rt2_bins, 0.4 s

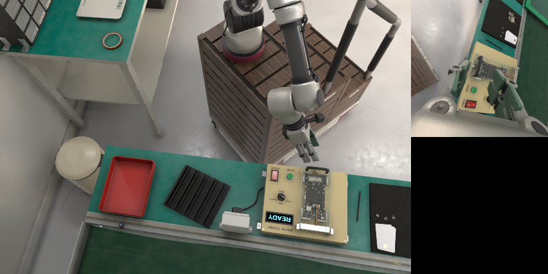R 408 464 201, -18 49 -85, 69 68 24, 50. Camera 877 673 1319, -18 -38 -91, -81 58 -8

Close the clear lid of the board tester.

0 131 120 141 128 128 128 142
